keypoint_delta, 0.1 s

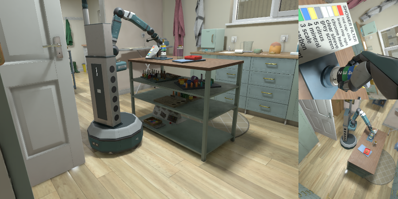R 140 138 2120, 33 91 -24, 59 0 80, 46, tips 15 14 125, 21 75 125, 4 75 126. Base. Camera 1050, -1 30 95, 100 4 0

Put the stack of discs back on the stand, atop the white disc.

R500504500508499511492499489t500501500i500499500m500499500
